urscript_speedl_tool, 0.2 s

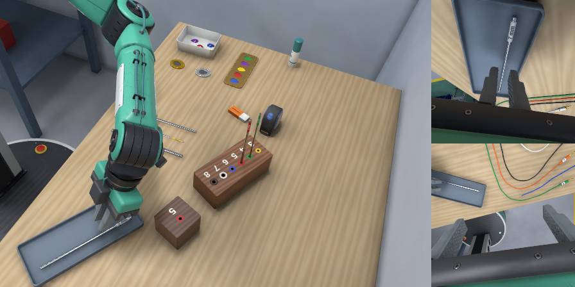R -304 455 166, 0 100 0, -46 0 -89, 110. L -176 725 357, -38 89 -25, 56 1 -83, 15. Camera 783, 6 79 61, 100 -8 0

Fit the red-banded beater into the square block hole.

speedl(in_tool([0.000, 0.000, 0.000, 0.00, 0.00, 0.00]), a=5) # right
rq_move(0) # right
speedl(in_tool([0.070, -0.016, -0.125, 0.23, 0.38, 0.48]), a=5) # left
rq_move(219) # left
